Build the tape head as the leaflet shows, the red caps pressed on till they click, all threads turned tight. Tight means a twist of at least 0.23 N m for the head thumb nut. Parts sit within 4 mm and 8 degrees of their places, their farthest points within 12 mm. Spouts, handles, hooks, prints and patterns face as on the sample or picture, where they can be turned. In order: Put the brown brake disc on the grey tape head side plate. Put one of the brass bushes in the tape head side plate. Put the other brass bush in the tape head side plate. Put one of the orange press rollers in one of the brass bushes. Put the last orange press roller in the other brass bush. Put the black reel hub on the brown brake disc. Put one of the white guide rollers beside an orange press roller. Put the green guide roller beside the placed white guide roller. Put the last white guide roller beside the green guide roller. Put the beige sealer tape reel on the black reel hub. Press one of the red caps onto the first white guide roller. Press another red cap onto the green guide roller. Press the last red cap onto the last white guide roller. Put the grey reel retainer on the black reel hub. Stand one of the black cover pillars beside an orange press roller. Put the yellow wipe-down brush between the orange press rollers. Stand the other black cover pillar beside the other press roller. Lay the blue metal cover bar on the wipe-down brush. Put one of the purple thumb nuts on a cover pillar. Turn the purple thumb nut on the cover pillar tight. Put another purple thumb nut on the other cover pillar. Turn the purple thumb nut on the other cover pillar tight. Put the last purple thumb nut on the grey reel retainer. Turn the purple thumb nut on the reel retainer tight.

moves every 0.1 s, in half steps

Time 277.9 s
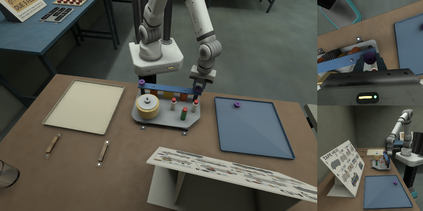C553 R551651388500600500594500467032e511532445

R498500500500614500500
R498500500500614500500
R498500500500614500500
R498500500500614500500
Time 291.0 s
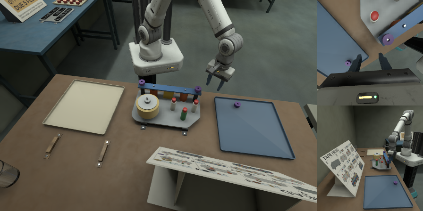C553 R570643386500600501419500558049e518534444

R533512498500420498500
R535512498500420498500
R533514498500422500500
R533514498500422500500
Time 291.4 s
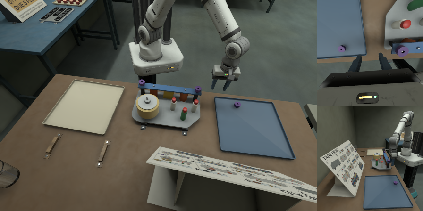C553 R577646386500600501400500504049e523538442

R533514500500420500500
R533514498500420498500
R533514498500420498500
R533514498500420498500
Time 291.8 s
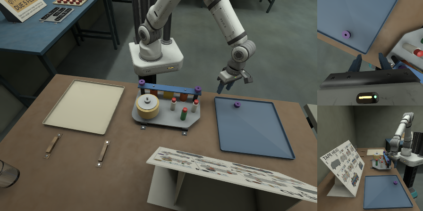C553 R584649385500600501415500448049e528541439

R533514498500422500500
R533514498498422500500
R535514498499420498500
R535514498500420498500
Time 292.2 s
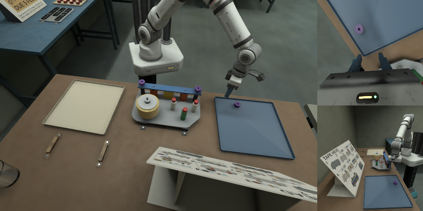C553 R592652385500600501458500409049e533545437

R533516498500422500500
R533516498500422500500
R533516500500420500500
R533516498500420498500
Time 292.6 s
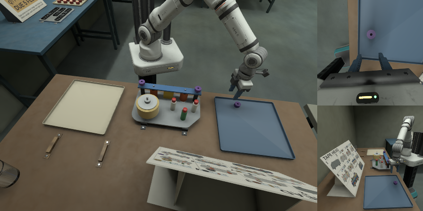C553 R599656384499600501515501401049e538549435

R533520498500420498500
R533520498500420498500
R533522498498420500500
R533524498498422500500
